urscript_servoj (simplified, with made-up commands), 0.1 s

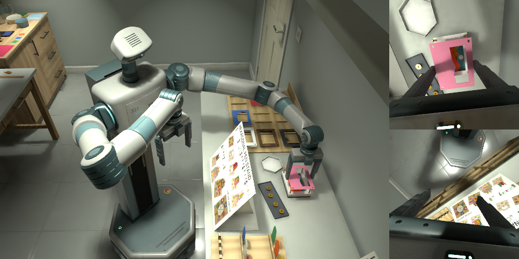R joints 113 22 -82 132 -64 88 -69, 360 -45 336, 0 0 -100, 0 100 0, 128. L joints 73 45 -72 74 77 -92 -18, 705 398 92, 0 0 -100, 70 71 0, 104. Torso joints 739. Base. Camera 1036 -586 1227, -54 52 -67, 71 71 -3
right: servoj([1.9672, 0.3865, -1.4372, 2.3041, -1.1116, 1.5322, -1.2084])
right: rq_move(0)
left: servoj([1.2755, 0.7834, -1.2553, 1.2833, 1.3428, -1.6052, -0.3141])
left: rq_move(47)
set_torso([0.739])
set_base([0.000, 0.000, 0.0000])

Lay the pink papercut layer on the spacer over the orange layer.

right: servoj([1.9676, 0.3857, -1.4368, 2.3044, -1.1111, 1.5315, -1.2074])
left: servoj([1.2760, 0.7660, -1.2552, 1.2690, 1.3357, -1.5994, -0.3052])
left: rq_move(55)
set_base([0.000, 0.000, -0.0003])
